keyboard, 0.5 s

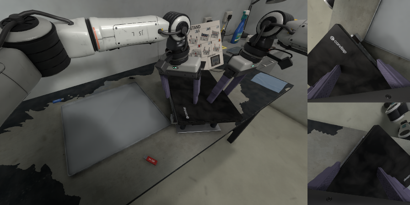R 265 346 394, -22 97 1, -81 -18 -55, 105. L 109 346 385, 21 98 4, -86 17 47, 104. Base. Head 8 44. Camera 480, 0 70 71, 100 0 0

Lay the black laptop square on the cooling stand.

R> d1 f23 x5 L> d1 f24 i1 x4
